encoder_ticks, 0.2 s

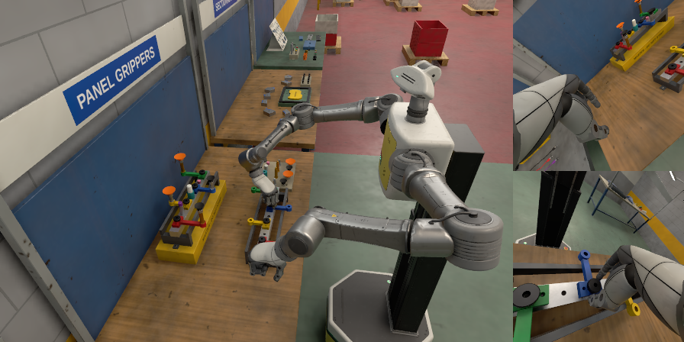R joints 74 28 -75 79 116 -77 -85, 584 5 112, 0 0 -100, -79 61 0, 21, tips 14 25 134, 16 76 135, 7 47 80, -11 43 71. L joints 92 117 -101 121 95 -40 11, 502 551 333, 0 0 -100, -98 20 0, 26, tips 14 -21 134, 16 -80 136, 7 -47 80, -11 -44 71. Torso joints 843. Base. Camera 379 1150 1134, 18 -79 -58, -98 -18 -5
2886,2369,1200,2942,3370,1174,1081,21,14,25,134,16,76,135,7,47,80,-11,43,71,3098,3381,904,3427,3127,1588,2171,26,14,-21,134,16,-80,136,7,-47,80,-11,-44,71,843,0,0,2048

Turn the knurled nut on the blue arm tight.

2883,2373,1200,2946,3370,1167,1073,20,14,24,134,16,76,135,7,47,80,-11,44,71,3098,3381,904,3427,3128,1588,2170,26,14,-21,134,16,-80,136,7,-47,80,-11,-44,71,843,0,0,2048
